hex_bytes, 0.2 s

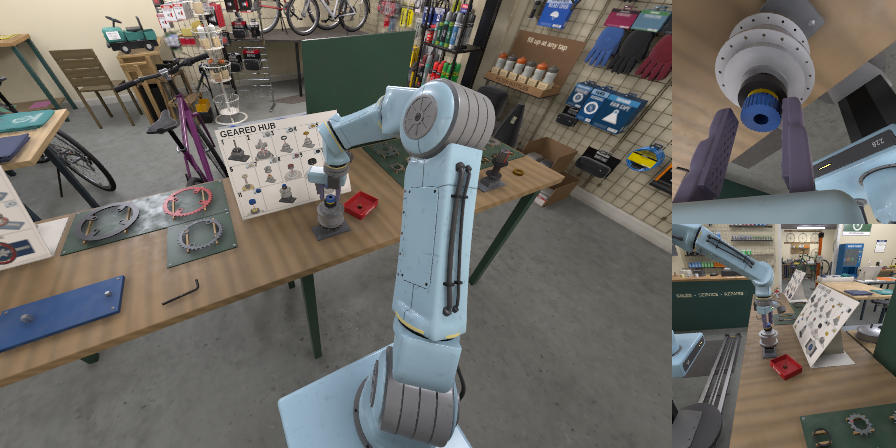R -1 494 610, -1 100 0, 98 1 -19, 36. Camera 641, 0 71 71, 100 0 0

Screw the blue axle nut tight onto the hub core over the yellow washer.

7FE7F1804800800800FFA
